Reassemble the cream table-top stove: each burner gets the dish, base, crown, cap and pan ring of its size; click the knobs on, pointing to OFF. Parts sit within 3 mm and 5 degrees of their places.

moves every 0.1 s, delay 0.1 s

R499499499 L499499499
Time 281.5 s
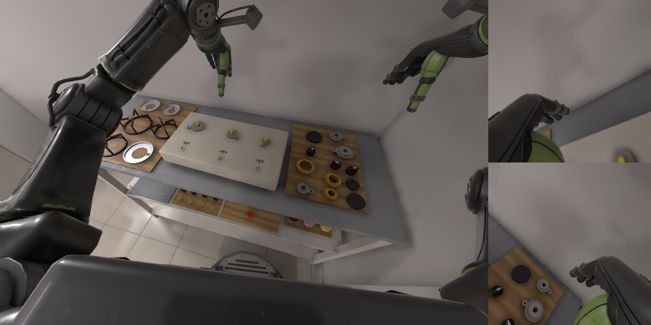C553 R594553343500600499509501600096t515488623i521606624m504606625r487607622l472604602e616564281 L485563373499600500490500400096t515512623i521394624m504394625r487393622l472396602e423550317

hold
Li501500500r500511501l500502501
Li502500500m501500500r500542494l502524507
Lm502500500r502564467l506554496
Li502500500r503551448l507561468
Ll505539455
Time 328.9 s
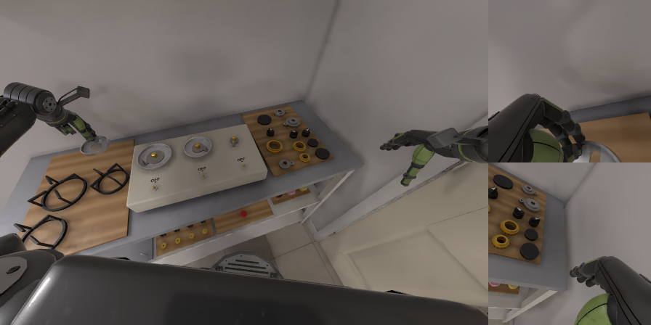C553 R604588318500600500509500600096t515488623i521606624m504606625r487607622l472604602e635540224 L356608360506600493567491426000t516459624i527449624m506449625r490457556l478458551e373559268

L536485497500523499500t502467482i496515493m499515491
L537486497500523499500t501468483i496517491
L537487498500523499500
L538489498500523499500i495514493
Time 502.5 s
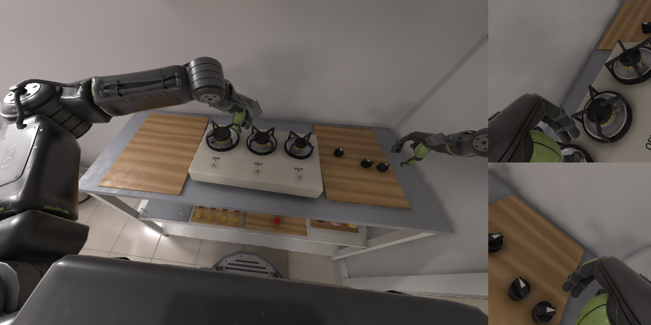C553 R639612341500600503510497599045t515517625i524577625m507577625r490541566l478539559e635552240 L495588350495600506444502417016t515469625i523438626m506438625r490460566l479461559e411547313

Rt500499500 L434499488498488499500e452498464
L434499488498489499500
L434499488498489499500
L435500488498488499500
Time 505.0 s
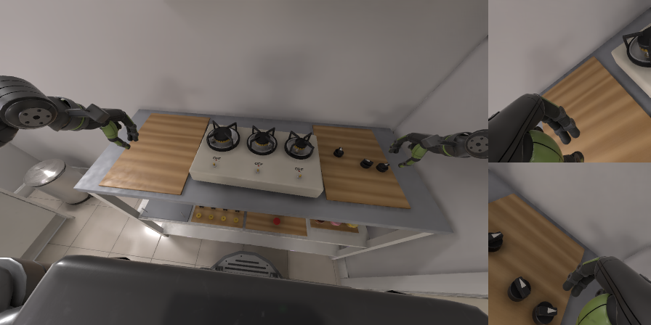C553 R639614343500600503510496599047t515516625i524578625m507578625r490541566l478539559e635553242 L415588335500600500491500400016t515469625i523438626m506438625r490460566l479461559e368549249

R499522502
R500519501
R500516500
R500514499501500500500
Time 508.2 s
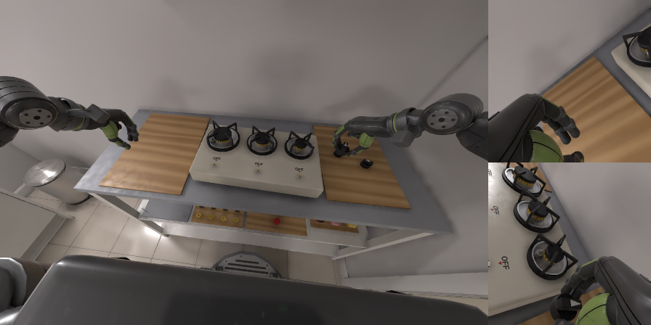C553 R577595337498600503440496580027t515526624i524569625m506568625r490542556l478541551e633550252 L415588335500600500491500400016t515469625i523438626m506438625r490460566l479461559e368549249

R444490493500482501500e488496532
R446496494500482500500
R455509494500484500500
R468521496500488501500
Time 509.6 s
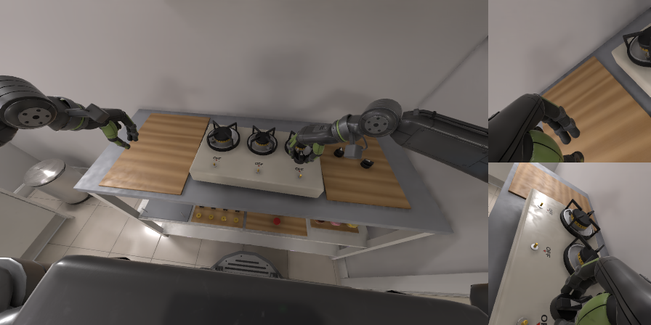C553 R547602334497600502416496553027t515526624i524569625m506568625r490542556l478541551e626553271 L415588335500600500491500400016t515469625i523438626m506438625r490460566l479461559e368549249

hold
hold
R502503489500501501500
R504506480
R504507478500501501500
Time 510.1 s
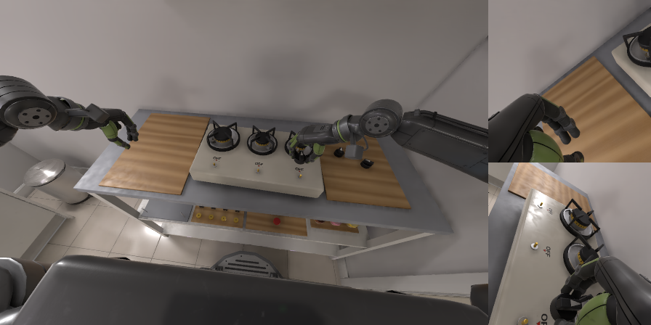C553 R548603333496600502416496554027t515526624i524569625m506568625r490542556l478541551e626553269 L415588335500600500491500400016t515469625i523438626m506438625r490460566l479461559e368549249

R503506481
R502507485499501501500
R502507490
R501509494
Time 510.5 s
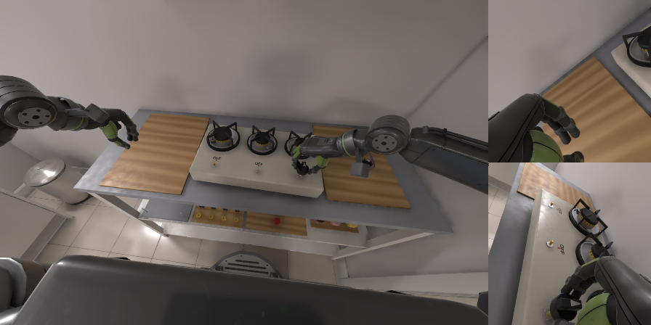C553 R549606325495600502417495555027t515526624i524569625m506568625r490542556l478541551e629554264 L415588335500600500491500400016t515469625i523438626m506438625r490460566l479461559e368549249

R500511497
R500510499
R500507499e499499502
R501505498
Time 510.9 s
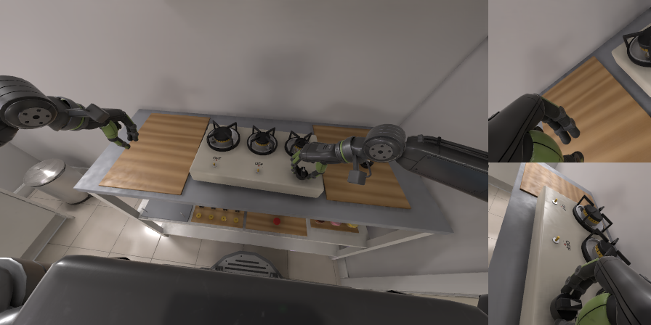C553 R549610324495600501417495555027t515526624i524569625m506568625r490542556l478541551e630556263 L415588335500600500491500400016t515469625i523438626m506438625r490460566l479461559e368549249

R501501499
hold
hold
R501499499500501500500t502515496i499491498m500493498r500501500
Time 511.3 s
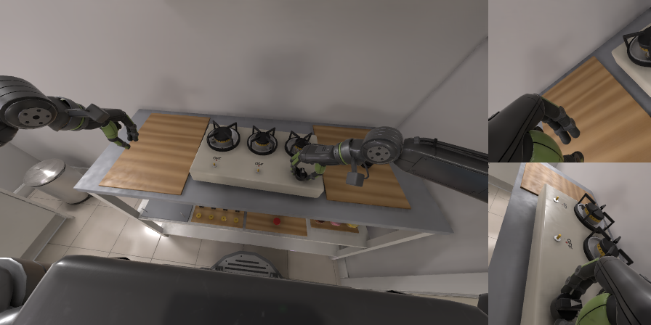C553 R549612324495600501417495555027t514526624i524569625m506568625r490542556l478541551e630555263 L415588335500600500491500400016t515469625i523438626m506438625r490460566l479461559e368549249

Rt503524492i498486496m500489496
R501502498500501500500t503526492i498485496m500488496
R501505498
R500506499i498484496m500487496
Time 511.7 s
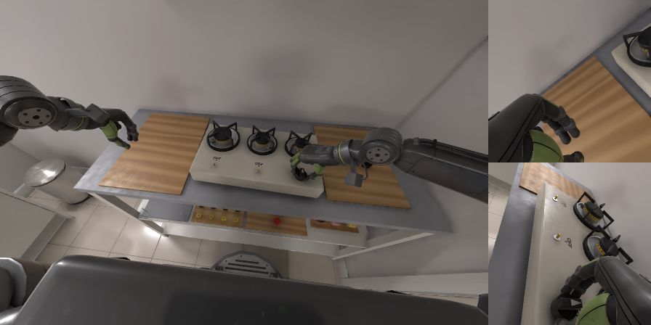C553 R549613324495600501418495557026t514527624i524569625m506568625r490543556l478541551e630556263 L415588335500600500491500400016t515469625i523438626m506438625r490460566l479461559e368549249

R501506499t504526491m500487495
R501508498
R501509498
hold
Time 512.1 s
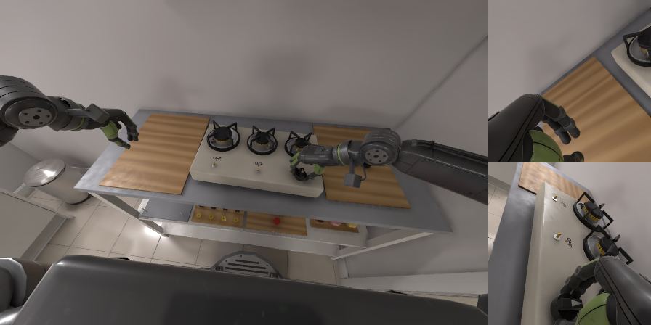C553 R549613325495600502418494557026t514527624i524568625m506567624r490543556l478541551e630556263 L415588335500600500491500400016t515469625i523438626m506438625r490460566l479461559e368549249

R501508498
R501504498
R501499498
R501496498
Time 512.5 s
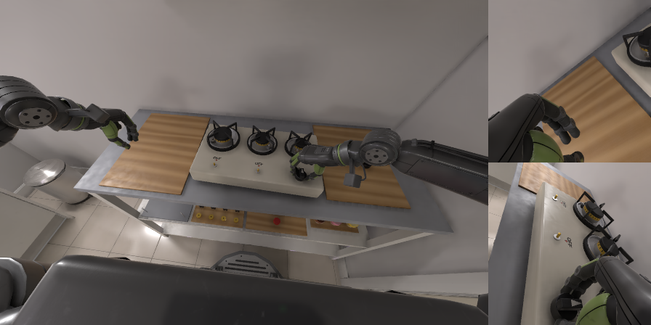C553 R549613324495600502418495557026t514527624i524568625m506567625r490543556l478541551e629556263 L415588335500600500491500400016t515469625i523438626m506438625r490460566l479461559e368549249

R501494498
R501494498
Rt505525492i498485495m499488495
Rt505524493m499489496
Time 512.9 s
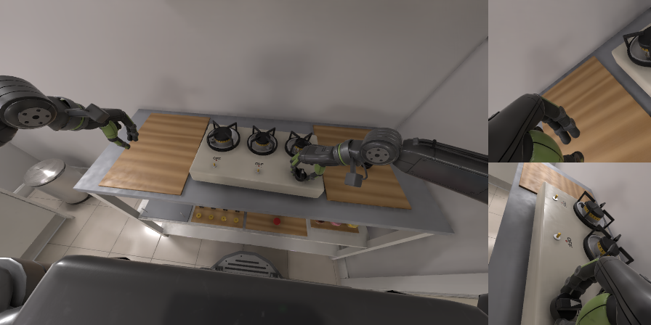C553 R549613324495600501418496557026t514527624i524569625m506567625r490543556l478541551e629556262 L415588335500600500491500400016t515469625i523438626m506438625r490460566l479461559e368549248

Rt505522493i498486496
Rt503517495i498489497m500492497
R500494498t501506499i499496499m500497499
Rt500499500i500501500m500501500
R501494499t500497500i500503500m500503500
R501494499t500495500i500504500m500504500
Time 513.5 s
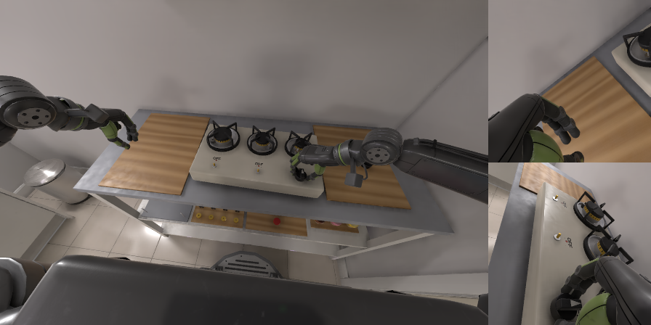C553 R549613324495600501418496557030t513525624i524571626m506570626r490543556l478541551e629556262 L415588335500600500491500400016t515469625i523438626m506438625r490460566l479461559e368549248

Rt501491500i500507500m501507500r500498503l500500503
R500499499t501493500m501506500r500498506l500499503
Rt501498500i500501500m500501500r500500505l501498506
R500493499t501498500i500501500m500502500r500500503l500499503
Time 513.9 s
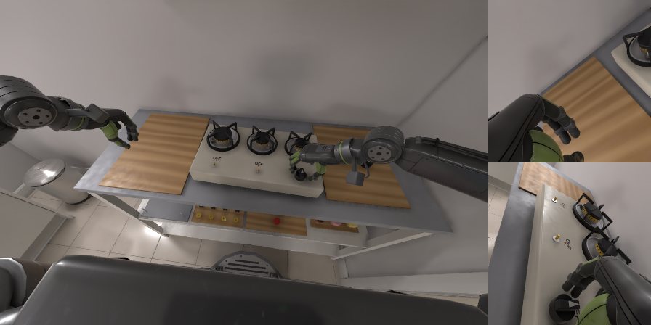C553 R549611324495600501418495557045t514517624i524578626m506577626r490541560l478541553e630555263 L415588335500600500491500400016t515469625i523438626m506438625r490460566l479461559e368549249

R501484499r500500502
R508472501i500501500r500500502l500500502
R518463504r500500502
R535470509501500499500r500500502
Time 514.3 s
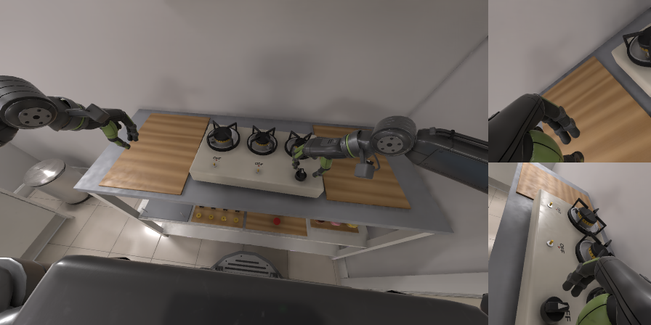C553 R551603325495600501418495557047t515516624i524578626m506578626r490541563l478540557e630554262 L415588335500600500491500400016t515469625i523438626m506438625r490460566l479461559e368549249

R553489515l501500502
R563503518r500499501
R566509518500501500500r500499501
R565512518r500499501e503500491
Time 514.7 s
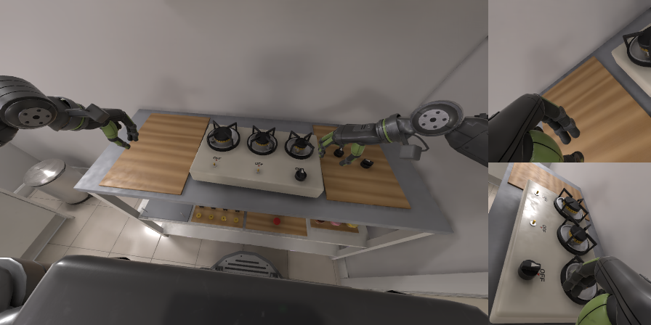C553 R574599332495600502418495557047t515516624i524578626m506578626r490541565l479540559e633552254 L415588335500600500491500400016t515469625i523438626m506438625r490460566l479461559e368549249

R564513518l500499500
R563514518
R563517518500500499500
R561516518
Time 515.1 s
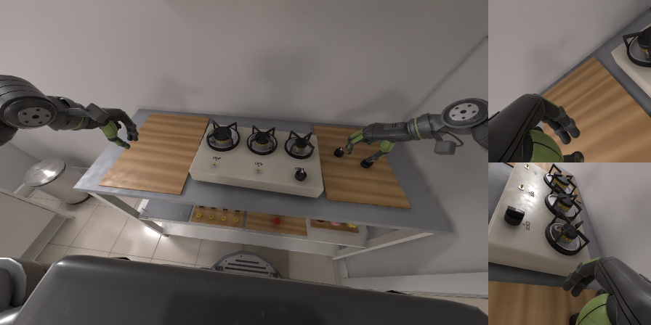C553 R601605339495600502418495557047t515516624i524578626m506578626r490540566l479539559e633553253 L415588335500600500491500400016t515469625i523438626m506438625r490460566l479461559e368549249

R558516517
R546512513501501499500
R530508507
R515503503
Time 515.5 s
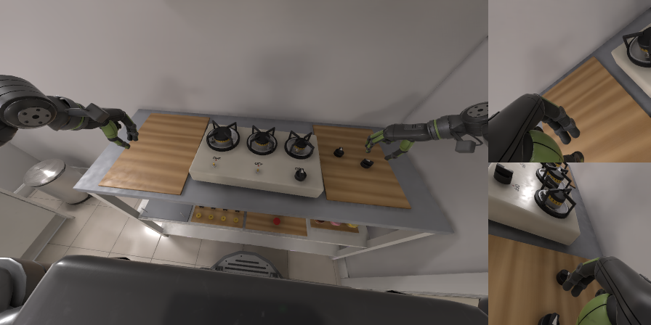C553 R623611346495600502419495558047t515516624i524578626m506578626r490540566l479539559e630557261 L414588335500600500491500400016t515469625i523438626m506438625r490460566l479461559e368549249

R505501500
Re500496503
R500499500500500499500
R500498500
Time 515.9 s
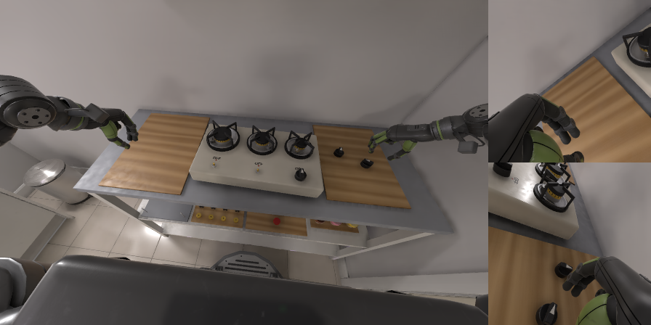C553 R626612346496600502419496558047t515516624i524578626m506578626r490540566l479539559e629557263 L414588335500600500491500400016t515469625i523438626m506438625r490460566l479461559e368549249

hold
R499505501
R498514504
R497520504
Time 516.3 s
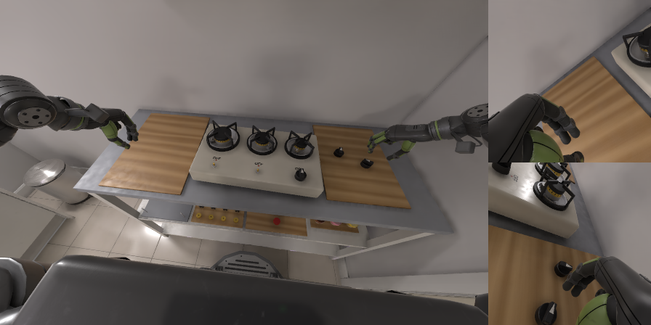C553 R626614347497600502419496558047t515516624i524578626m506578626r490540566l479539559e629557264 L414588335500600500491500400016t515469625i523438626m506438625r490460566l479461559e368549249

R498521504
R499519502
R500516500
R499514499
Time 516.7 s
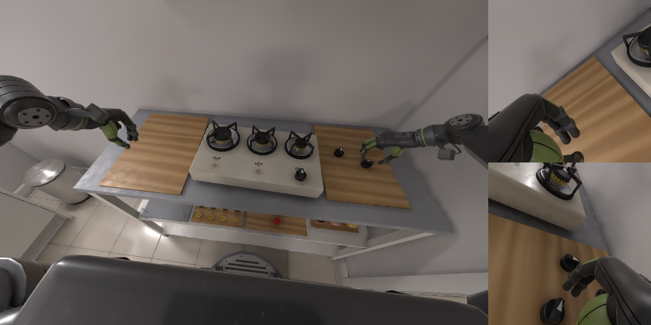C553 R625623349496600502419496558047t515516624i524578626m506578626r490540566l479539559e627561267 L415588335500600500491500400016t515469625i523438626m506438625r490460566l479461559e368549249

R500513499
R500511499
R499509499t500502500i500497500m500497500
R499505499t500512500i500488500m500487500
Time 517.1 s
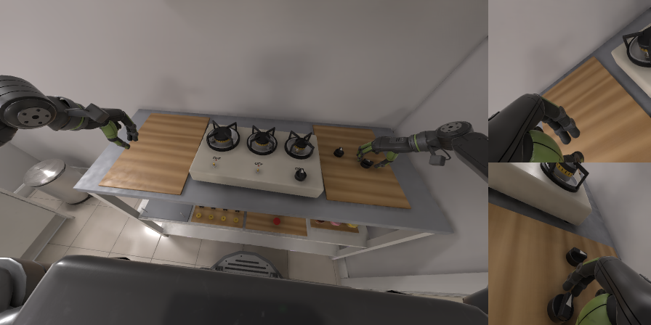C553 R625629349497600502419496558047t515516624i524578626m506578626r490540566l479539559e626564268 L414588335500600500491500400016t515469625i523438626m506438625r490460566l479461559e368549249

R500502499i500488500
Rt500502500i500498500m500498499
Rt500506499i499498499m500499499r500500499l500501499
Rt501511497i499495498m500497498r500500497l501500497
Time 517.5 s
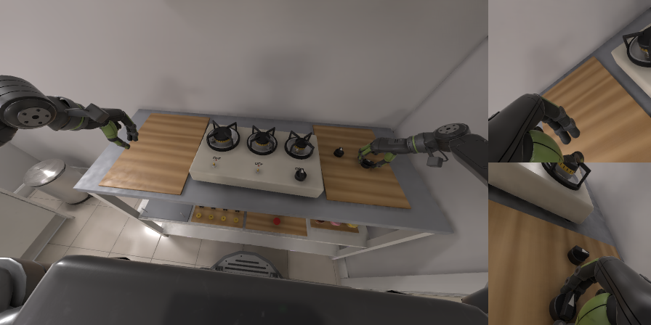C553 R625630349497600502419496558032t515523625i524570626m506569625r490540566l479539559e625565269 L415588335500600500491500400016t515469625i523438626m506438625r490460566l479461559e368549249

Rt501514496i499493498m500494498l501501497
Rt501512497i499493498r500500497
Rt501513497i499491498m500493498r500500497l501501498
Rl500500498
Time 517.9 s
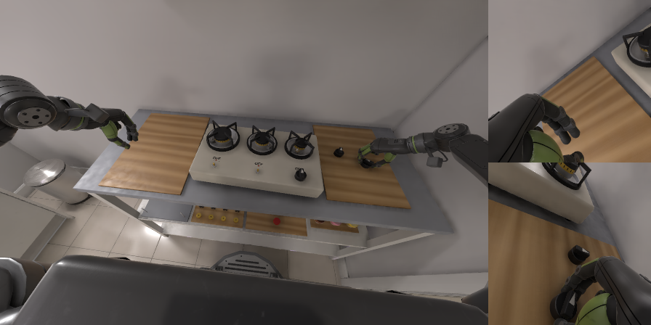C553 R625630349497600502419496558028t515526624i524569625m506568625r490540562l479540556e625565268 L414588335500600500491500400016t515469625i523438626m506438625r490460566l479461559e368549249

Rr500500497l500500498
Rt501510498i499494499m500496499l500500498
R499499499t501509498i499495499m500497499r500501497l500501498
Rl500501498
Rr500501498l500501498
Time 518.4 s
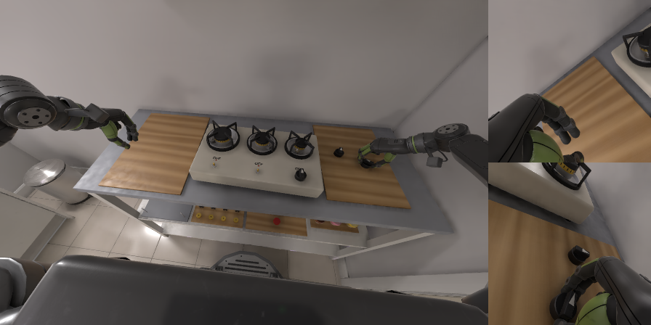C553 R625630349497600502419496558028t515525624i524569625m507567625r490540558l479540553e625565268 L415588335500600500491500400016t515469625i523438626m506438625r490460566l479461559e368549249

Rr500501499
hold
R500496499
R500488499t500509498r499501499l500501499
R496478498500502500500
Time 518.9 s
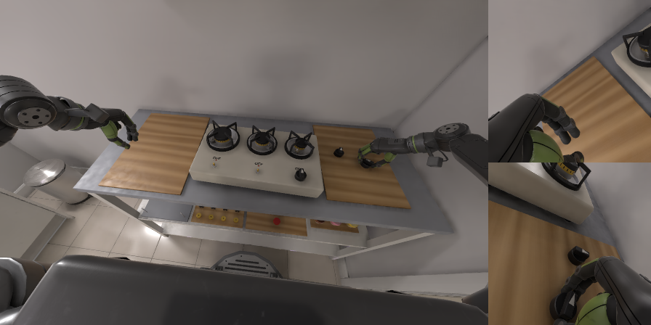C553 R625629349497600502419496558028t515525624i524569625m507567625r490541557l478541551e625564268 L414588335500600500491500400016t515469625i523438626m506438625r490460566l479461559e368549249

R483468496500507500500
R469461494500512500500e515479470
R458460492500514500500e513478472
R451463491500515500500t501510498m499496499r500501500e510480474
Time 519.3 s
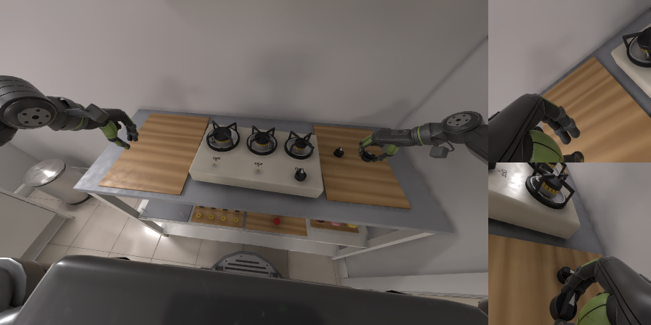C553 R616616347497600502426496568028t515525624i524569625m507568625r490542556l478542551e630559260 L414588335500600500491500400016t515469625i523438626m506438625r490460566l479461559e368549249

R447467491500516500500t501512498i499493499m499495499
R446470490500517501500t501513497m500494498
R445471490500516501500i499492498
R444474490500516501500
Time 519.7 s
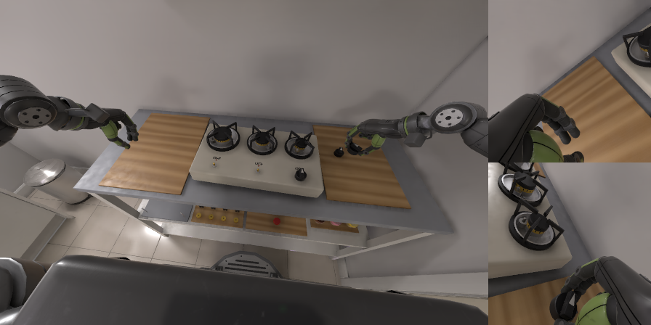C553 R594602344498600504445496583028t515525624i524569625m506567625r490543556l478542551e633551252 L415588335500600500491500400016t515469625i523438626m506438625r490460566l479461559e368549249

R443477490500516501500
R443480490499517501500
R442483490499517501500
R441487490500517500500e482488542
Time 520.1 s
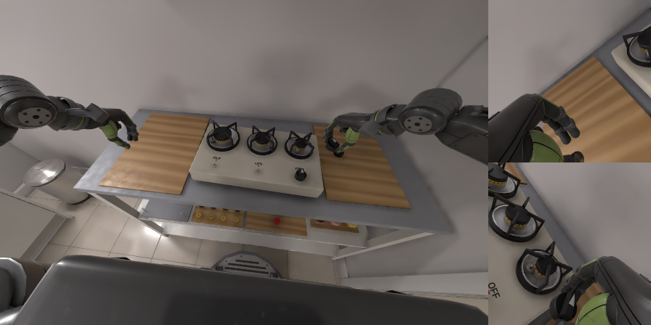C553 R569593340499600503466496594027t515525624i524568625m507567625r490543556l478542551e632549258 L415588335500600500491500400016t515469625i523438626m506438625r490460566l479461559e368549249

R441492490500517500500
R441499490500517500500
R440506490500517501500
R443513490500516501500
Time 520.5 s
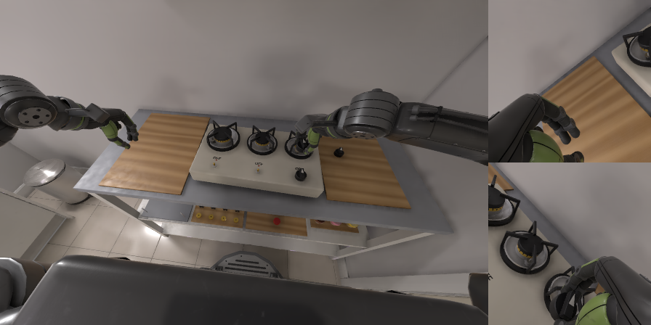C553 R544591336500600504490496599027t515525624i524568625m507567625r490543556l478542551e621545278 L415588335500600500491500400016t515469625i523438626m506438625r490460566l479461559e368549249

R449520490499515501500e445504549
R458523492500514500500
R472520494500510500500
R485513496500506500500
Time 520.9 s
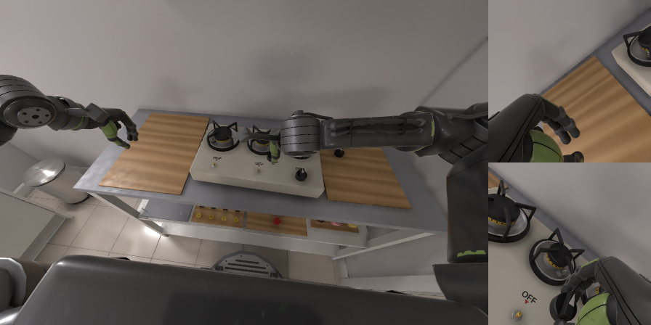C553 R523600332501600504511496599027t515525624i524568625m507567625r490543556l478542551e599546299 L415588335500600500491500400016t515469625i523438626m506438625r490460566l479461559e369549249

R495506497
R500501498
hold
hold
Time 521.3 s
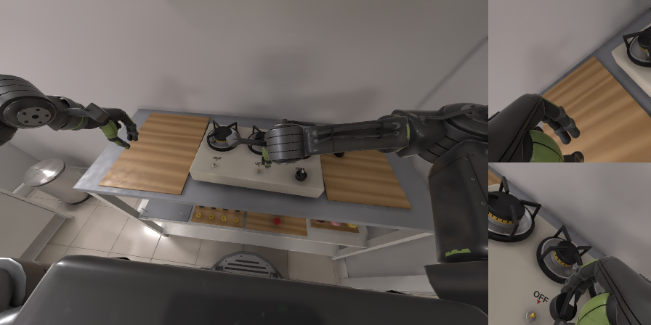C553 R520602332501600504515496599027t515525624i524568625m507567625r490543556l478542551e593549302 L415588335500600500491500400016t515469625i523438626m506438625r490460566l479461559e369549249

R493504496500501501500
R485509493
R485511493500501500500
R490511494
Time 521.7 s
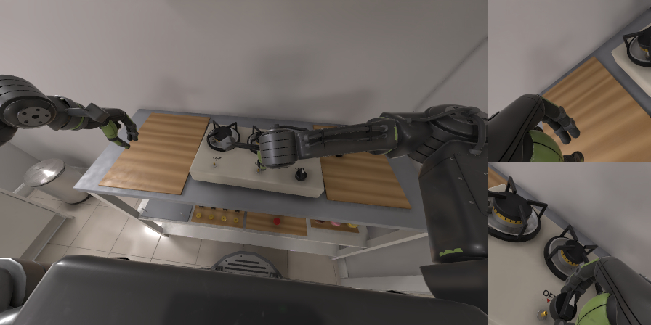C553 R516605330500600504516496599027t515525624i524568625m507567625r490543556l478542551e590551304 L415588335500600500491500400016t515469625i523438626m506438625r490460566l479461559e368549249

R496511496
R500511498
R501510499
R501508499
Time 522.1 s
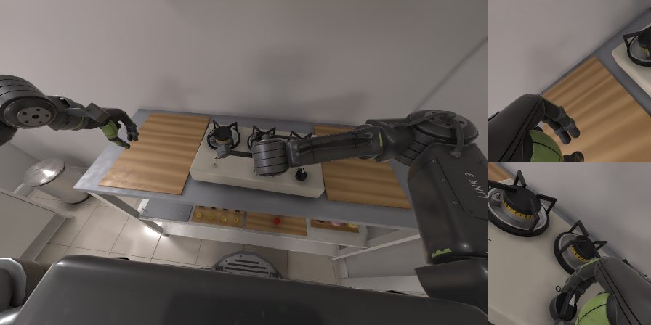C553 R514610329501600504516496599027t515525624i524568625m507567625r490543556l478542551e587554305 L415588335500600500491500400016t515469625i523438626m506438625r490460566l479461559e369549249

hold
hold
R501499499i500494499m499495498
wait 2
Rt500509498i499495499m500497499
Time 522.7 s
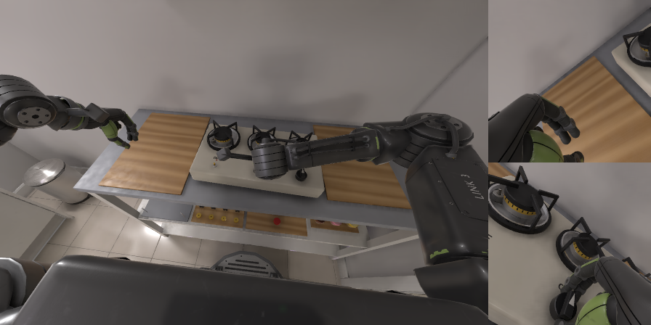C553 R514612329501600504516496599027t515525624i524569625m506567625r490543556l478542551e587556305 L415588335500600500491500400016t515469625i523438626m506438625r490460566l479461559e369549249

hold
R502499499
hold
hold
R502502499t501511498i499494499m500495499
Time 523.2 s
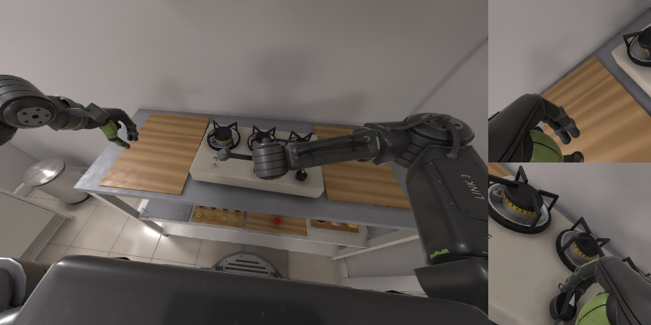C553 R514612329501600504516496599028t515525624i524569625m506567625r490543556l478542551e587556305 L415588335500600500491500400016t515469625i523438626m506438625r490460566l479461559e369549249

R502505499t501518495i499491498m500492497l501500501e498501500
R501506499t501520494i499489497m500491497e498501501 Le499500499
R501508499t502523493i498488497m500490496e497502501
R502509499t503526492i498487497m500490496
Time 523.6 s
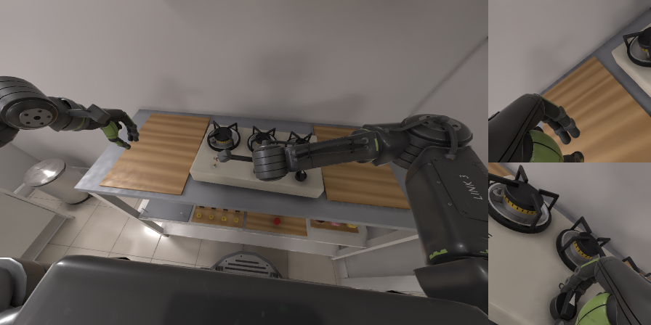C553 R514613329500600505516495599027t514526624i524568625m506566624r490543556l478542551e587556305 L415588335500600500491500400016t515469625i523438626m506438625r490460566l479461559e369549249

R502509499t503527491m499489496
hold
Ri498487496
R502504499m500489496
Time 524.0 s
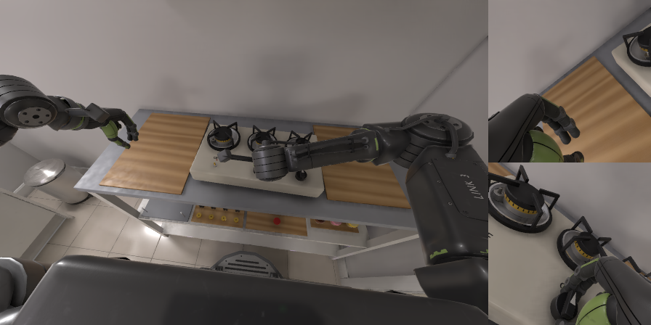C553 R514613330500600505516495599026t514526624i524568625m505566624r490543556l478542551e587556306 L415588335500600500491500400016t515469625i523438626m506438625r490460566l479461559e369549250

R502499499
R502497499
R502495499
R502495499
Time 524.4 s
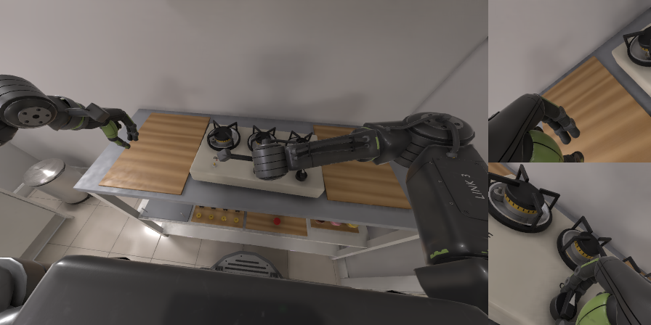C553 R514613329500600504516496599026t514526624i524568625m506566624r490543556l478542551e587555305 L415588335500600500491500400016t515469625i523438626m506438625r490460566l479461559e369549249

hold
hold
R502495499t501513497i499493499m500494498
R502494499t500499500i500499500m500499500
Rt500498500i500502500m500502500
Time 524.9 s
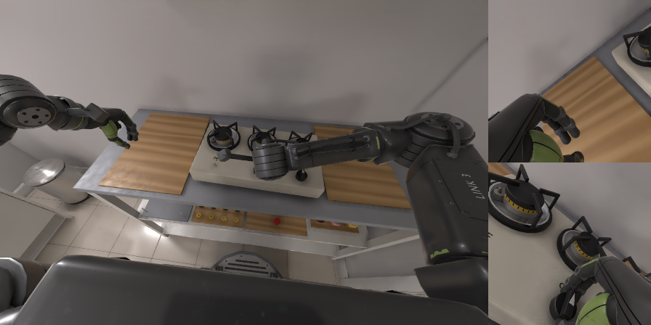C553 R515613329501600503516496599026t515526624i524568625m506566625r490543556l478542551e587555305 L415588335500600500491500400016t515469625i523438626m506438625r490460566l479461559e369549248

Rt500496500i500504500m500504500
Rt500493500i499507500m500508500r500499502l500499501
Rt500493500i499507499m500507500r500500504l501498505
Rt500496500i499503499r500499504l500499503
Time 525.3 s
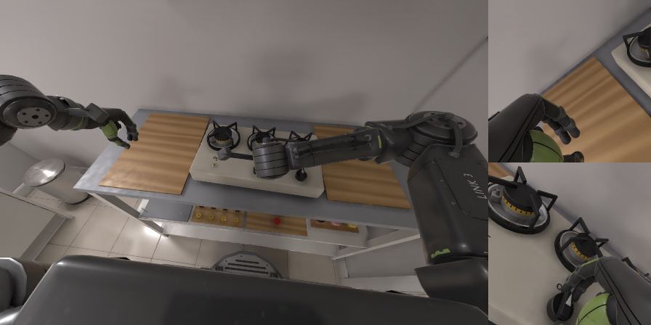C553 R515611329501600504516496599036t515521624i524573626m506571625r490543557l478542551e587555305 L415588335500600500491500400016t515469625i523438626m506438625r490460566l479461559e369549249

Rl501497504
R500500499i500499500r500497504l501498503
R500500499r500498504
Rl500500502
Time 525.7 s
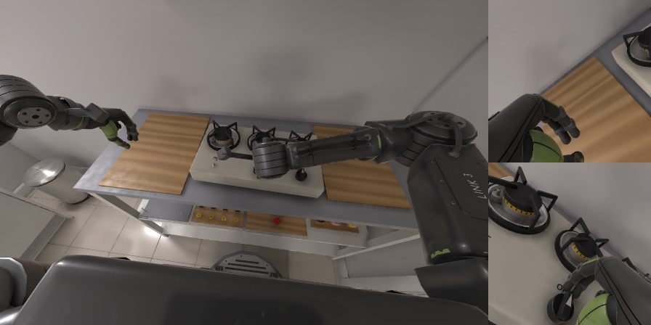C553 R515611329501600504516496599044t514517624i524576625m506575625r490541562l479539556e587555305 L415588335500600500491500400016t515469625i523438626m506438625r490460566l479461559e369549249

Rr500500502
Rr500500502l500500501
Rl500501501
R501495499t501498500i500502500m500503500
R501487499
